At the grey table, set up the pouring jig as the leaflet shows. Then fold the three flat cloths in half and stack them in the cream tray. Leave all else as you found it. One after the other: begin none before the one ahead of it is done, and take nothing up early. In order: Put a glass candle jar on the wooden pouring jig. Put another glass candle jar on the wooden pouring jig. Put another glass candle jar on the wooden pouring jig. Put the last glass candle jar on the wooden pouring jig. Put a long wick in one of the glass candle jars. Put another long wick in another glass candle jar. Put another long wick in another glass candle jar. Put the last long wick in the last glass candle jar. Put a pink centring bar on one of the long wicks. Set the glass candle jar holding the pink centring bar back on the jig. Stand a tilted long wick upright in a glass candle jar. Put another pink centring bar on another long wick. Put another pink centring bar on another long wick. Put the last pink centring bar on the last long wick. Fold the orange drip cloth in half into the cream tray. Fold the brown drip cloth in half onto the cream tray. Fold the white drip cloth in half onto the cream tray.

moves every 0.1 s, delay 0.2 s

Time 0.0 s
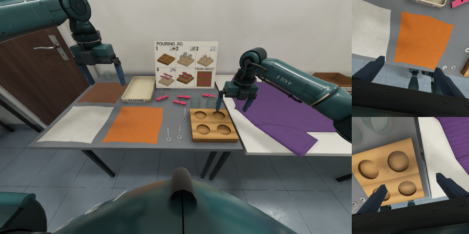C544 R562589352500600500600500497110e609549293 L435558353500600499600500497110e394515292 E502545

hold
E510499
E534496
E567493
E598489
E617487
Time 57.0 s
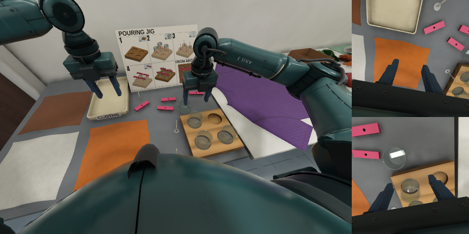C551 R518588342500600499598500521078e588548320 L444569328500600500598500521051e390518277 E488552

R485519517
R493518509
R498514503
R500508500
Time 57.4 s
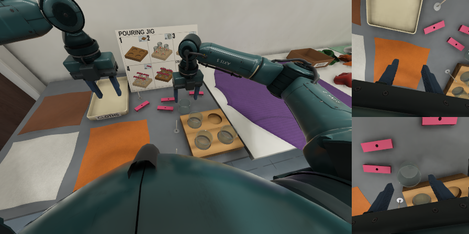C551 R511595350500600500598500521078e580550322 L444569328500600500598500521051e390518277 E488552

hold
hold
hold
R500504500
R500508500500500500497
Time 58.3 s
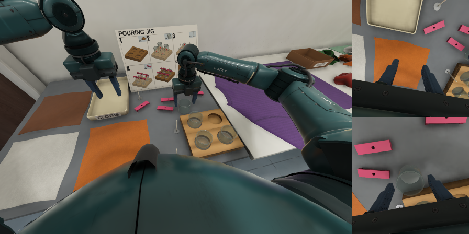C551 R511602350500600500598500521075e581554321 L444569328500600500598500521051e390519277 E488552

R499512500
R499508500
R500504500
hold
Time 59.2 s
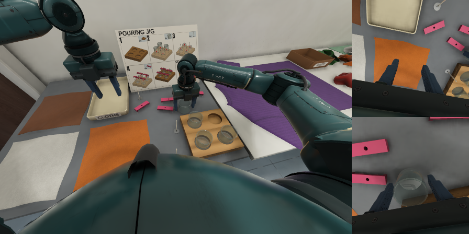C551 R511608350500600500598500521074e580556321 L444569328500600500598500521051e390519277 E488552

R500500499500500500495
hold
R500500500500500500495
hold
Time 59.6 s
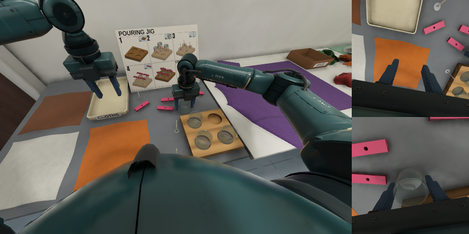C551 R511608350500600500598500521065e580556321 L444569328500600500598500521051e390519277 E488552

R500500500500500500495
hold
hold
hold
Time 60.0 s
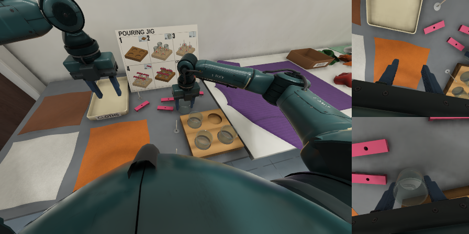C551 R511608350500600500598500521060e580556321 L444569328500600500598500521051e390519277 E488552

hold
R501494501
R502488501
R503480501
R505474501
R512472501
R519475502
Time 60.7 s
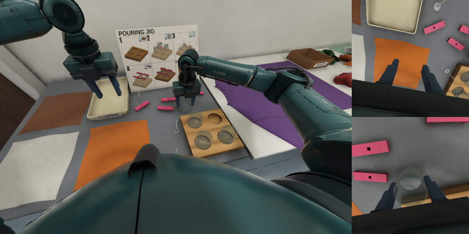C551 R512601351500600500598500521060e581552321 L444569328500600500598500521051e390518277 E488552

R527483503
R532491502500500500500
R534496502
R534498501
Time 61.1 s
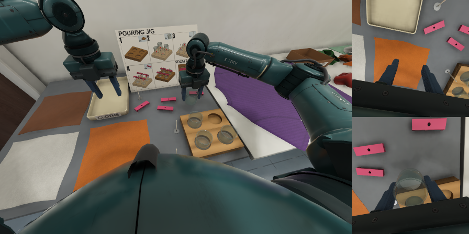C551 R521592352500600500598500522060e590549318 L444569328500600500598500521051e390519277 E488552

R533500495
R530500488
R523500478
R516500471
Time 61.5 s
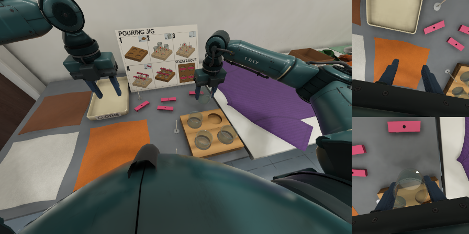C551 R536592351500600500598500522060e602548311 L444569328500600500598500521051e390519277 E488552

R511502467
R508504467
R506508474
R504511482
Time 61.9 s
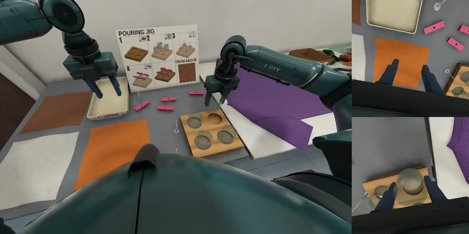C551 R543593338500600501598500522060e611548304 L444569328500600500598500521051e390519277 E488552

R502513491
R500511498
R500507500
hold
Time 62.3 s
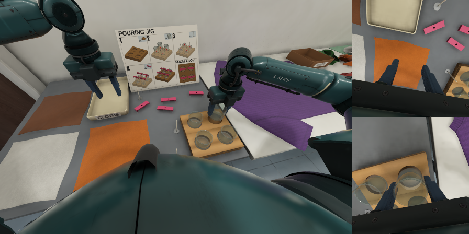C551 R544597332500600500598500521060e613549301 L444569328500600500598500521051e390519277 E488552

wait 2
R500500500
R500501500
R500503499
R500503499
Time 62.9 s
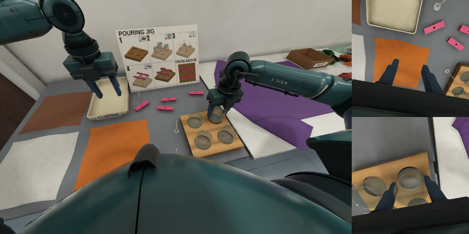C551 R544599332500600500598500522060e613549301 L444569328500600500598500521051e390519277 E488552

R500503500
R500503500
R500504500
R500504500
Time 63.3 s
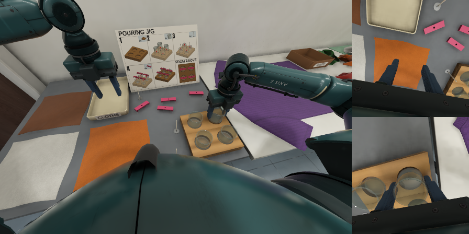C551 R544600332500600500598500521060e613550301 L444569328500600500598500521051e390519277 E488552

R500503500
R500503500
R500503500
R500502500
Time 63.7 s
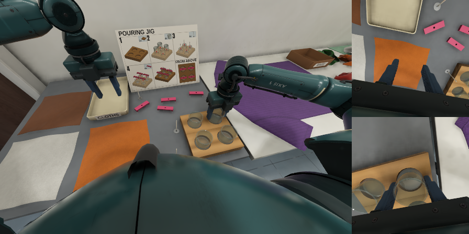C551 R544602332500600500598500521060e613550301 L444569328500600500598500521051e390519277 E488552

R500502500
R500502500
R500502500
R500503500
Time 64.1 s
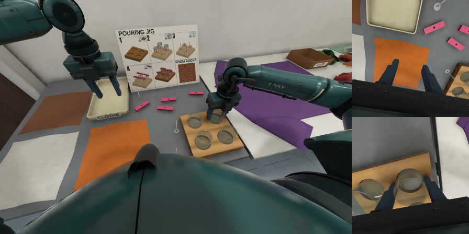C551 R544603332500600500598500522060e613551301 L444569328500600500598500521051e390519277 E488552

R500500500
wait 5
R500500500500500500512
hold
hold
hold
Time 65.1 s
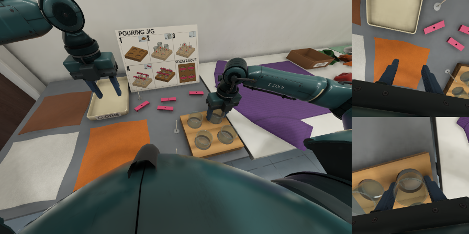C551 R544603332500600500598500522070e613551301 L444569328500600500598500521051e390519277 E488552

hold
hold
R500493500
R500486500
R500478500
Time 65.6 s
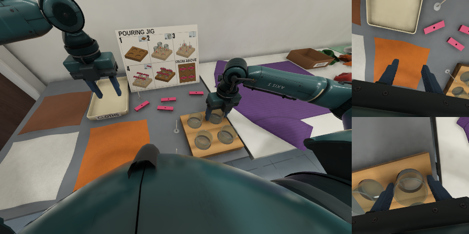C551 R544602332500600500598500522072e613550301 L444569328500600500598500521051e390518277 E488552

R498472500500500500496
R491471497
R482474494500500500495
R473483491500500500495
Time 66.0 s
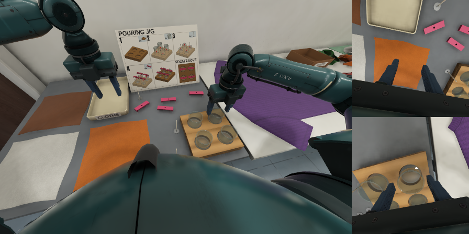C551 R543591331500600501598500522068e612547303 L444569328500600500598500521051e390519277 E488552

R466492490500500500495
R463497490499500500495
R462499490499500500495e470501522
R462500491500500500495e468492521
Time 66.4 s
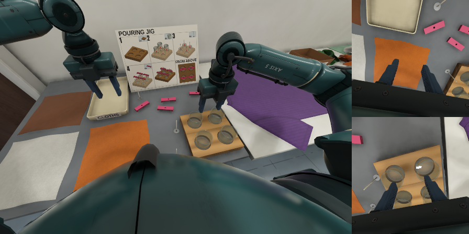C551 R529586327500600500598500522058e601547312 L444569328500600500598500521051e390519277 E488552

R462500491500500500495e469491519
R463500491500500501495e468495516
R463501492500500501495
R468502493500500500495
